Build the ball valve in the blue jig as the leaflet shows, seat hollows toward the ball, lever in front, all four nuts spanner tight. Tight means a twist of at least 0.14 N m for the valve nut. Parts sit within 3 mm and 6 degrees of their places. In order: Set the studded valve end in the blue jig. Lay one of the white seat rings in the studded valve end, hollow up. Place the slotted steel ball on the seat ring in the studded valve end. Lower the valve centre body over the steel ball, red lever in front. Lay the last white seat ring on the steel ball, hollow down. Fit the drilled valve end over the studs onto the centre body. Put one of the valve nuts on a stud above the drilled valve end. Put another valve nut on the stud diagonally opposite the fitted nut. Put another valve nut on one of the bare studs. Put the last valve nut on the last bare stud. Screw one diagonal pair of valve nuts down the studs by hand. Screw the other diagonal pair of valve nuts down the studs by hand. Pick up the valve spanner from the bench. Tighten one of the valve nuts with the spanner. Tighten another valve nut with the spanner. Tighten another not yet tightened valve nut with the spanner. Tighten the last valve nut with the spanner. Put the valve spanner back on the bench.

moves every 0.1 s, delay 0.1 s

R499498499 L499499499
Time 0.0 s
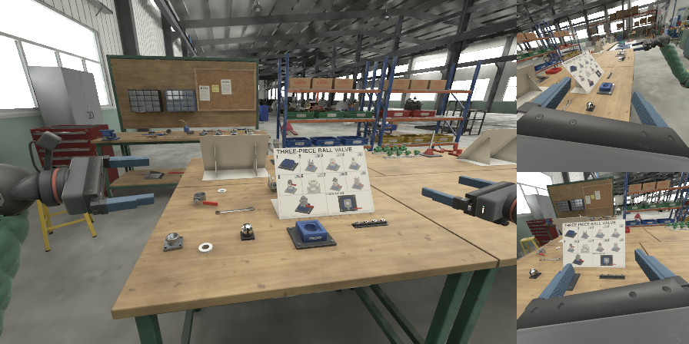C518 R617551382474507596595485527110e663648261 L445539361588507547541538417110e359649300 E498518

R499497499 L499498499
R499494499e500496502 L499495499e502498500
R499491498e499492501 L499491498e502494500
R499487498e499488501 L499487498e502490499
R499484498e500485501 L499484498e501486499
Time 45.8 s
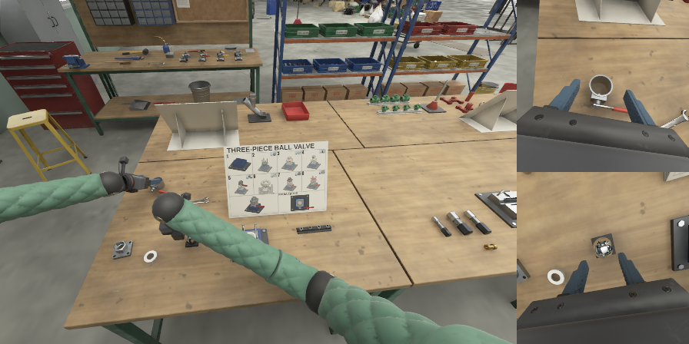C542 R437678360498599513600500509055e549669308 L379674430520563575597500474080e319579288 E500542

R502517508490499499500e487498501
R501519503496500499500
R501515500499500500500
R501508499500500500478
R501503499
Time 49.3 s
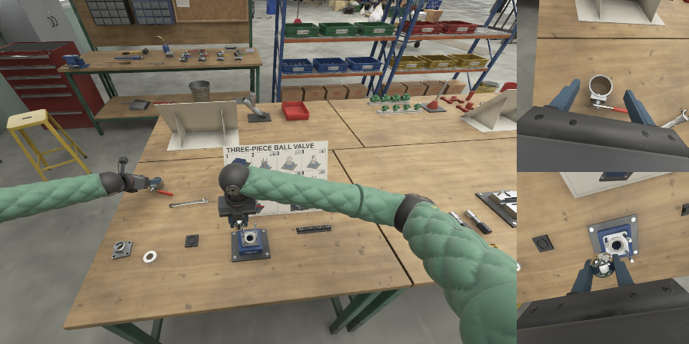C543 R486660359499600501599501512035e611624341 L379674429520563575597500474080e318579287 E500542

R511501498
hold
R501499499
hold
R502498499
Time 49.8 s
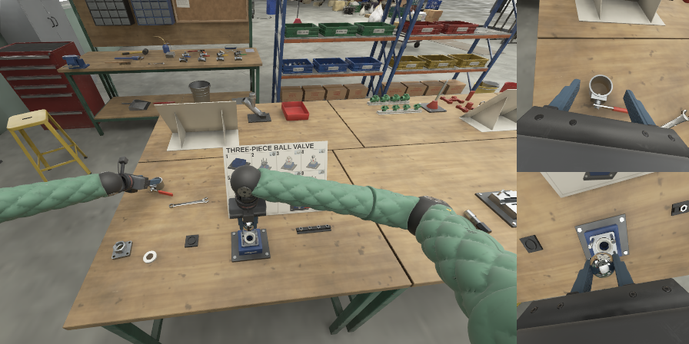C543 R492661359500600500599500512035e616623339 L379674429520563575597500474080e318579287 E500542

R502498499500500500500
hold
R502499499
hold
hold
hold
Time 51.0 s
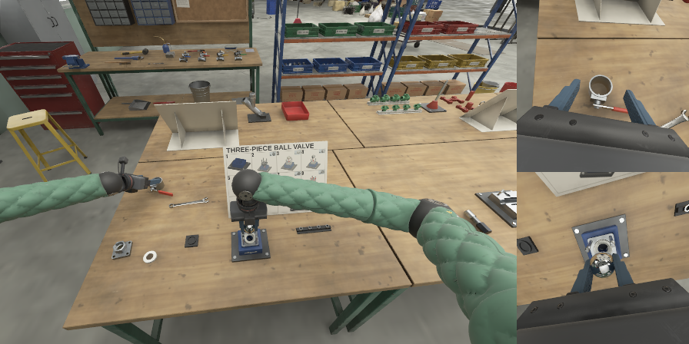C543 R493666359500600500599500512035e617625338 L379674429520563575597500474080e318579287 E500542

R501519499
R501516499
R501511499
R501507499
R501503499
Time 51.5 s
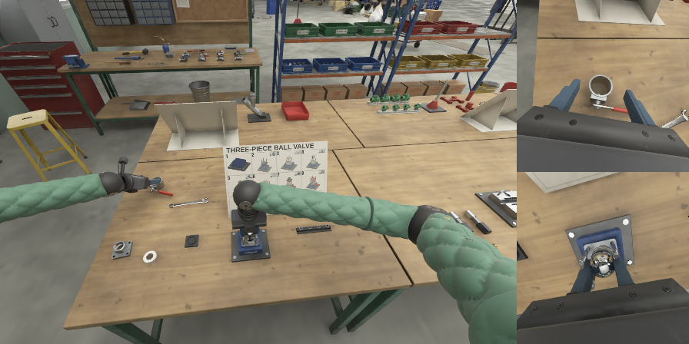C543 R493676359500600500599500512035e617628335 L379674429520563575597500474080e318579287 E500542

R501501499
hold
hold
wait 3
R500498499
hold
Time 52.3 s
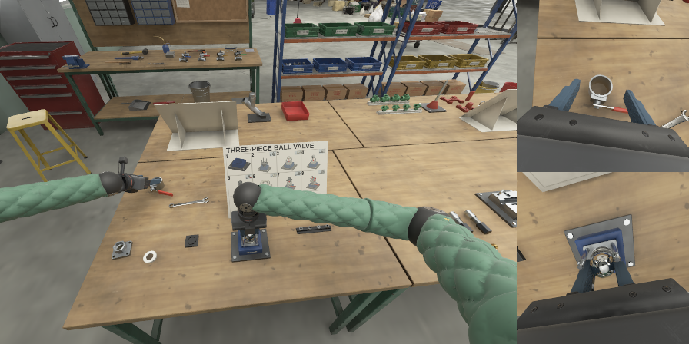C543 R493678359500600500599500512035e617629335 L379674429520563575597500474080e318579287 E500542

hold
hold
R501499499500500500511
hold
hold
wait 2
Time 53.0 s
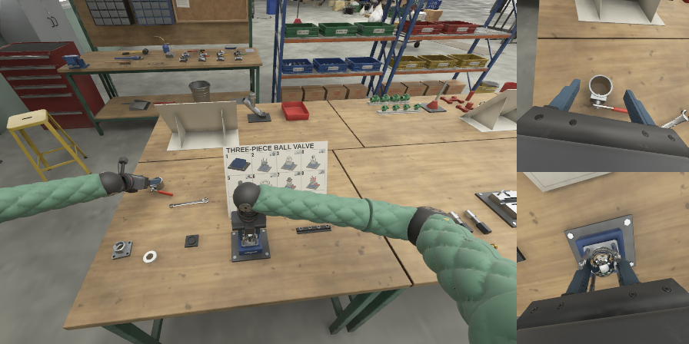C543 R493678359500600500599500512046e617629335 L379674429520563575597500474080e318579287 E500542

hold
R501496499 L502501500
R501492499 L502505503500499500500
R501485499 L503510507
R501477499 L504517510500499500500
R501473499 L504520512
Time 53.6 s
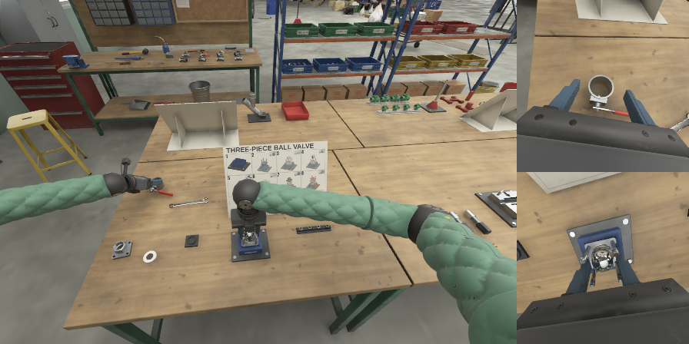C543 R493673359500600500599500512046e617628336 L379678432520563575597500475080e320581289 E500542

R501472499 L504521511
R500476499 L502515507
R501481499 L502509504
R501489498 L502503501
R501495498
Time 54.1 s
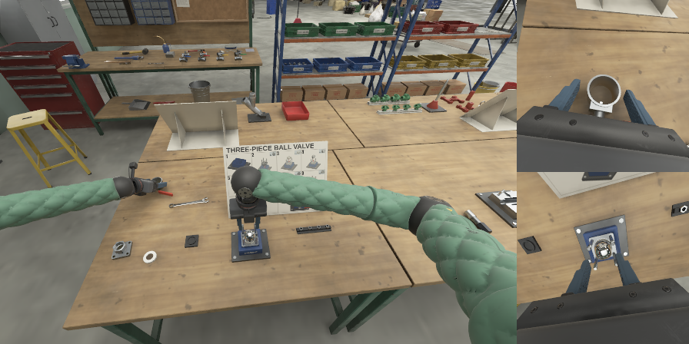C543 R493662359500600500599500512046e616623339 L380687437519563575597500475080e324588295 E500542

hold
L501499499500500500460
L501499499500500500460
L501498499500500500460
L501498499500500500460
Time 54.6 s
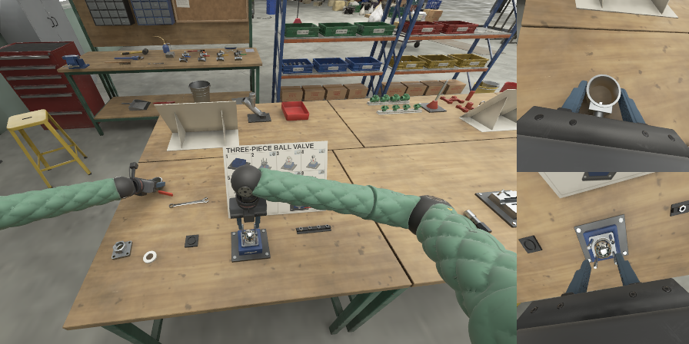C543 R492661359500600500599500512046e616622339 L380688437519563576597500476054e324588295 E500542

L501498499500500500490
L502498498500500500490
L502498498500500500490
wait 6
L501497498
hold
hold
hold
R509497500503500500500 L502493497
R520494503506500501500 L504488495
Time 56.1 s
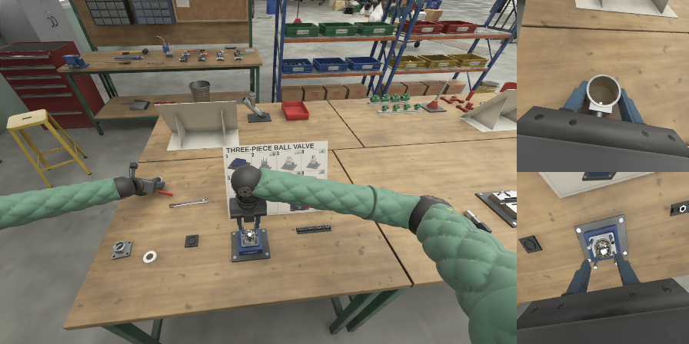C543 R493661359500600500599500512046e616622339 L381687437519563575597500476054e324588295 E500542

R534491505510500502500 L511482489500499500500
R545490507514500502500 L520478482500498500500
R551490508516499502500 L529478474500497500500
R551492509517499502500 L535480468500497500500
R551495510517500502500 L538482466501497500500
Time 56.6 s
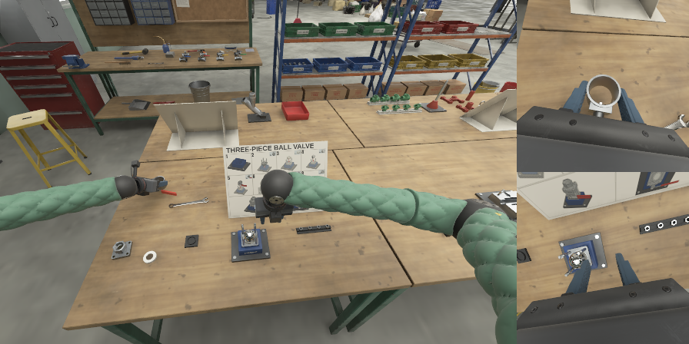C543 R514657363496597523599501513046e637616330 L390678428517563576598500479054e321586290 E500542

R551498510516500502500 L537483467501497500500
R552502510516499502500 L538484466500497500500
R550504508516499502500 L538482467500497500500
R549506508516499502500 L539483466500496500500
R545507507515500502500 L539483466500496500500
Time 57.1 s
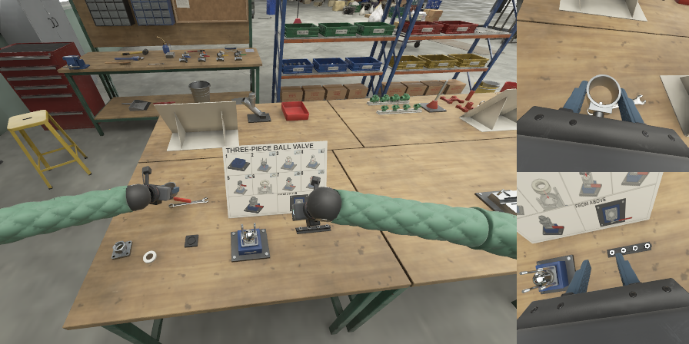C543 R540658369492586551599500514046e663607308 L410669410512562577599500485054e319588286 E500542

R535506505511500501500 L539485465500497500500
R522504503507500501500 L539487465500497500500
R510501502504500501500 L539487466500497500500
L539488466500496499500
L539488465500496499500e514515518
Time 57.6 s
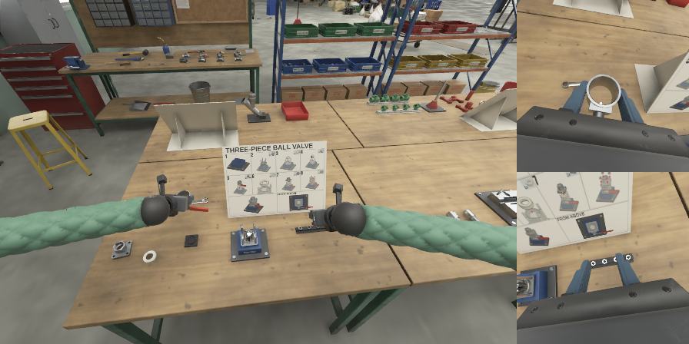C542 R553661372491577564599500514046e675602292 L430662392506563578600500492054e321593288 E500542

L539488465500497500500
R500499498 L540488465500497500500
L541490465500496500500
L542491467500496500500
L542492469500497500500
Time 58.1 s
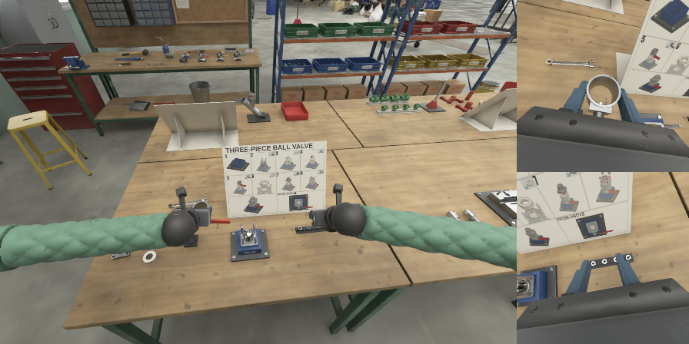C542 R553661372491577564599500514046e675602292 L451657374501563578600500499054e329604297 E500542

L545493471500497500500
L546495474500496500500
L546496473500496500500e549534533
L543496471500497500500e549531528
L540497466500497500500e548532522
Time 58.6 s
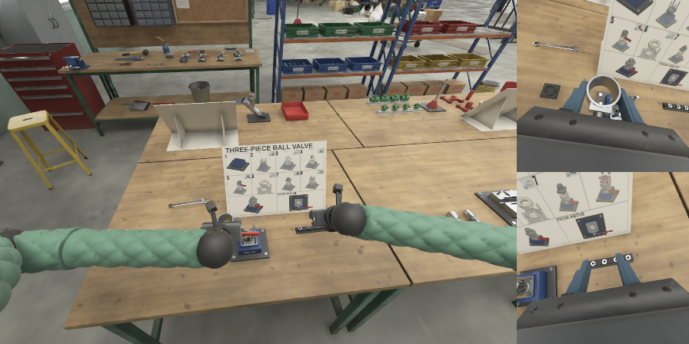C542 R553661372491577563599501514046e675602292 L475655359496563578600500505054e349621312 E500542

L535499461500497500500
L530501458500497500500
L525501460500497500500
L517501469
L510500480500499500500e517524488
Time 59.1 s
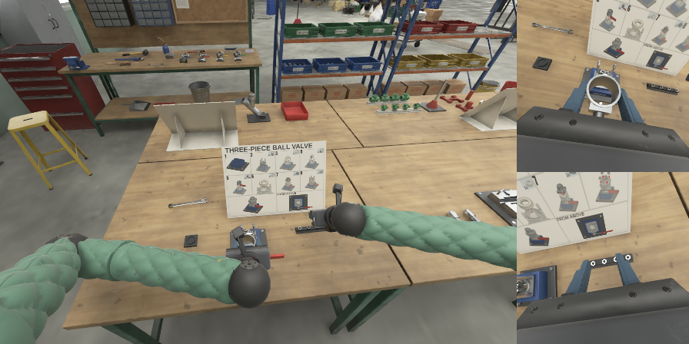C542 R553661372491577564599501514046e674602292 L492655339492563577599500511054e373639320 E500542

L504500488500499500500e509532472
Le504523477
hold
hold
hold
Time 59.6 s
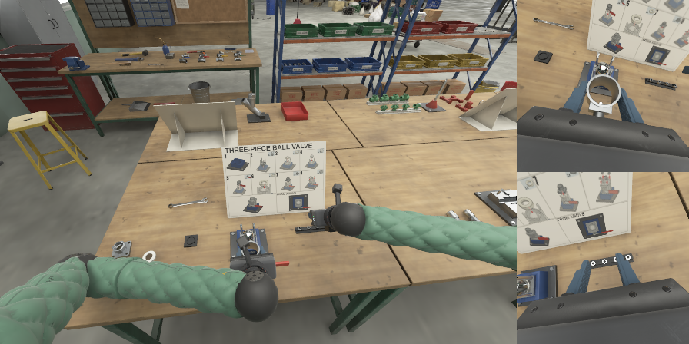C542 R553661372491577564599501514046e674602293 L494656335491563577599500512054e379650312 E500542

hold
hold
R498498499 L498498498
R497498499 L497499498
hold
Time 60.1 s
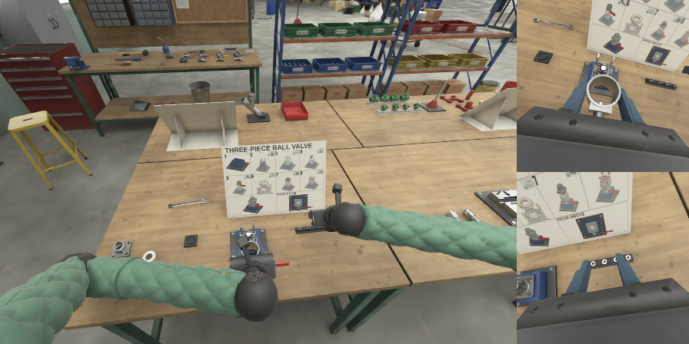C542 R552661372491577563599501514046e674602292 L494656335491563577599500512054e378650312 E500542

hold
hold
L499498503
L498498507
L497498514
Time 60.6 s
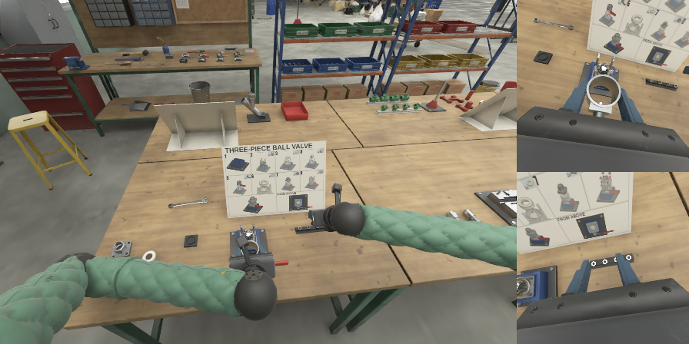C542 R552661372491577563599501514046e674602293 L493656336491563577599500512054e378649312 E500542

L497499518
L496499521
L496499521
L496498522
L497498521
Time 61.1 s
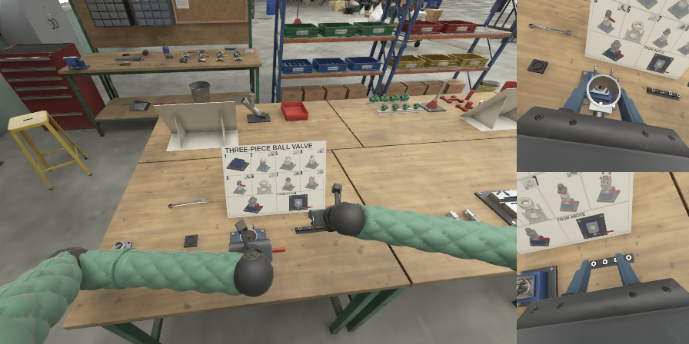C542 R552661372491577563599501514046e674602292 L492656347491563577599500512054e375645314 E500542

L497498521
L497499520
L497500519
L497502516
L497504510
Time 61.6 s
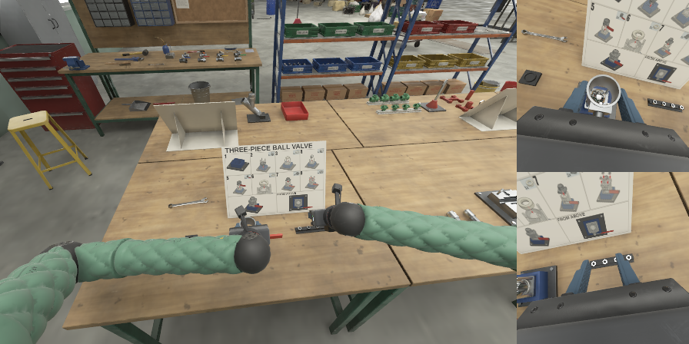C542 R552661372491577563599501514046e674602292 L491657359491563577599500512054e372642316 E500542

L497506505
L499507501
L500507499
L499505498
L499503499
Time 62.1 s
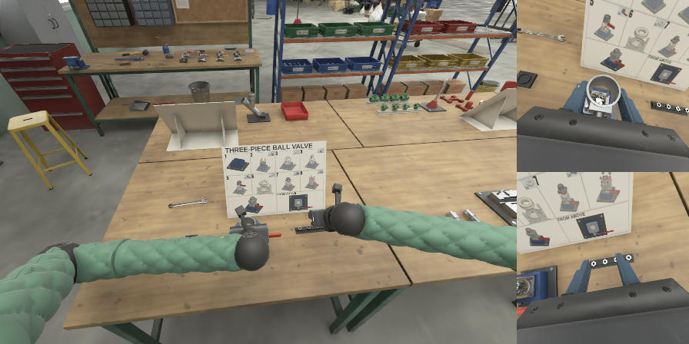C542 R552661372491577563599501514046e674602292 L491661361491563577599500512054e371641315 E500542

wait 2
L499498498
hold
L499499499
L499502499
L499505499500499500500
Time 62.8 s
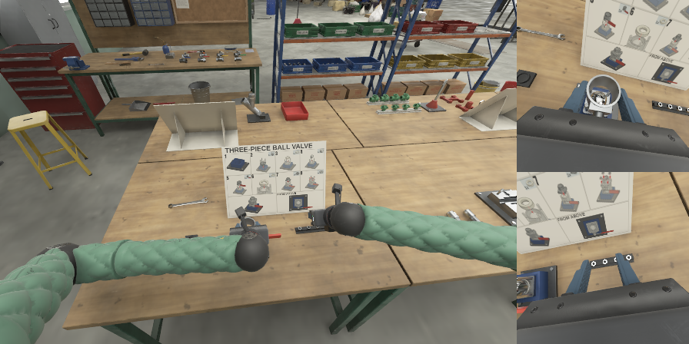C542 R552661372491577563599501514046e674602292 L490662361491563577599500512054e371642314 E500542

L499510498
L499514498501499499500
L499516499501498499500
L499517499500498500500
L499514498
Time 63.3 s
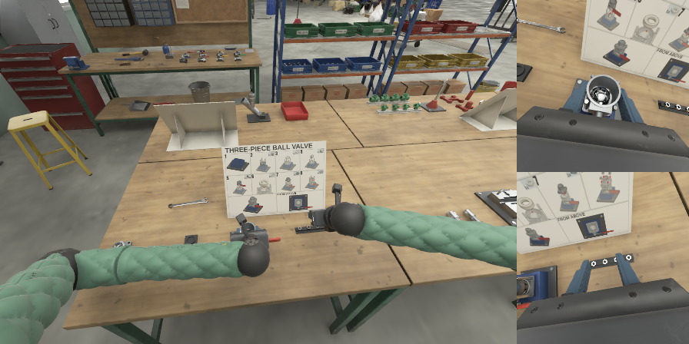C542 R552661372491577563599501514046e674602292 L490670361489562577599500514054e371644312 E500542

L499511498
L499507499
L499502499
hold
hold
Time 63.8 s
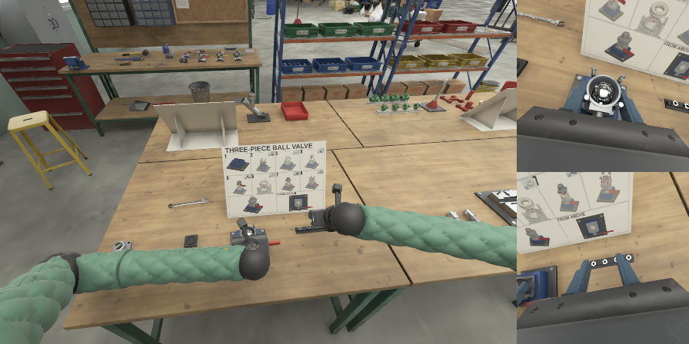C542 R552661372491577563599501514046e674602292 L490675361489563577599500515054e371646310 E500542

L499499499500500500517
hold
hold
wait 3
L499495499
L499487499
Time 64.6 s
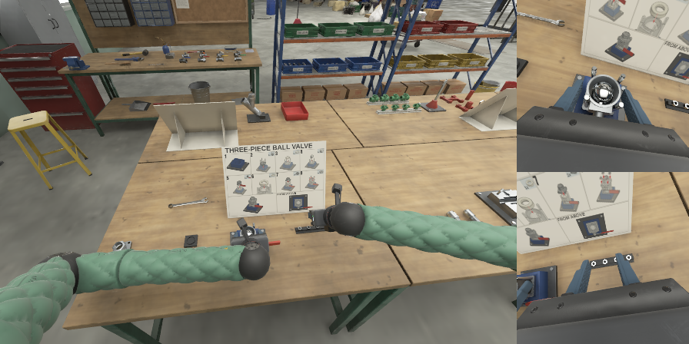C542 R552661372491577563599501514046e674602292 L490675361489563577599500515071e371646310 E500542

R494498498500500500516 L499476499
R486498496500499500500 L499464498
R473497494501498499500 L494459498500499500500
R460496492501498499500 L487462497500498500500
R449496491501497500500 L476469496500497500500
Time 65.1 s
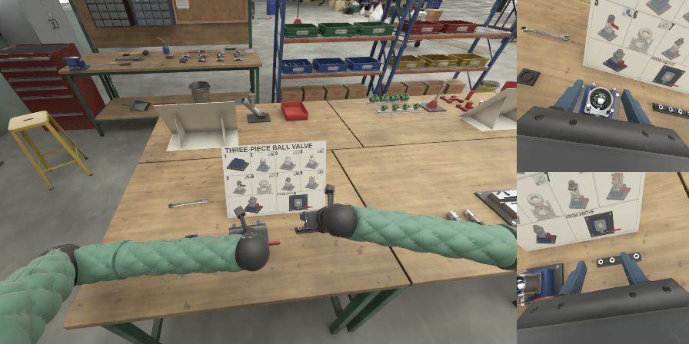C542 R544660370490576564599500516062e670606296 L489659361488563577599500515071e371643314 E500542

R447496490500497500500 L464478497499496500500
R448496489500497500500 L455487500499494500500
R447496489501497500500 L449493504499493500500
R448497489501497500500 L447496508499493500500
R448497490501496500500 L447496511499493500500
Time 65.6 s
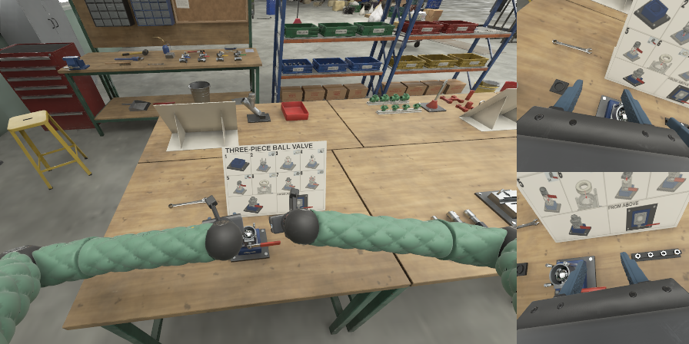C542 R517659365486576564598500521062e651620313 L468651362481564574597500525071e357634308 E500542

R447497490501496500500 L445496512499493499500
R447498490500497500500 L445497510499493499500
R448499489500497501500 L445498507499494500500
R449499489501497501500 L446498504499494500500
R450500489501497500500 L447498500499494500500
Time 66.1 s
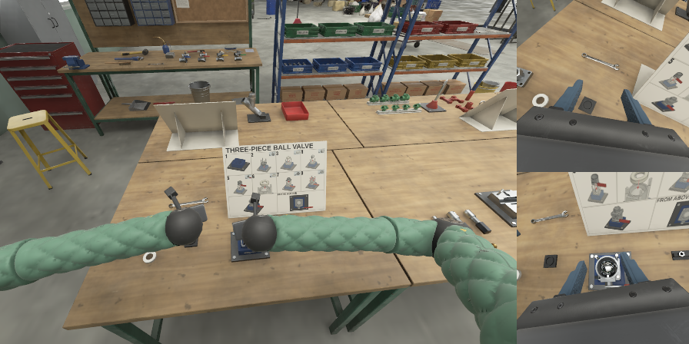C543 R489659360482575563596500528062e626631327 L438650367473566570593500536071e336619293 E500542

R449501489501496500500 L446499498499495500500
R452504490501497501500 L447499495499495500500
R452508490500497501500e452515508 L447498492499495500500
R452511489500497500500e452515505 L448498489499495499500
R452512490501497500500e453512504 L449499486499495499500
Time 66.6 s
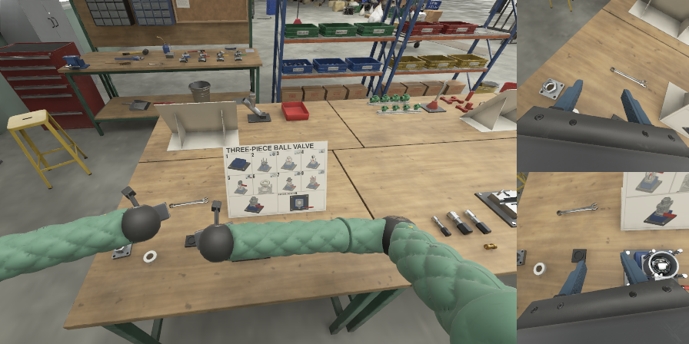C542 R462662355478575563594500533062e599639335 L409650365466568566589500546071e319600273 E500542

R451513490501496501500e454511503 L448499483499495500500
R453514490500496501500 L450500480499495500500
R453514490500497501500 L452500477499495500500
R452514490501497501500 L454502474499495500500
R453514490501497500500 L456504471499495499500
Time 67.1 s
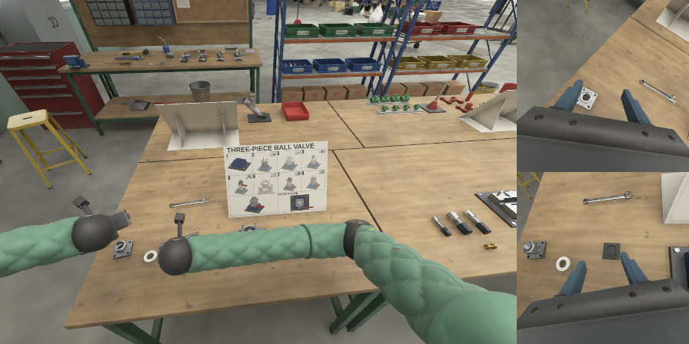C542 R435670351474574562592500539062e575645337 L381651355461569561584500554071e308575252 E500542

R453514490501497500500 L457505467499494499500
R453514490501497501500 L458506464499494500500
R455513490500497501500 L461507463499494500500
R461510492500497501500 L461506463499493499500
R473507494e473503493 L461507464498493499500e503466477
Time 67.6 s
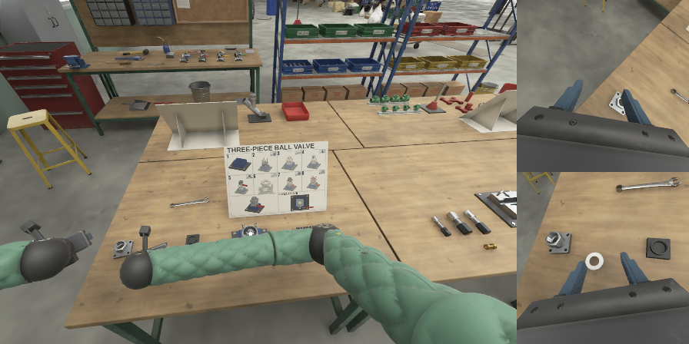C542 R410678346471573561590500543062e552648335 L358656338456571555578500563071e306550236 E500542

R487504496e484503494 L467506470499494500500
R497500497500499500500e493501497 L478503480499496500500
R500498499 L487502488499498500500
hold
L500499498
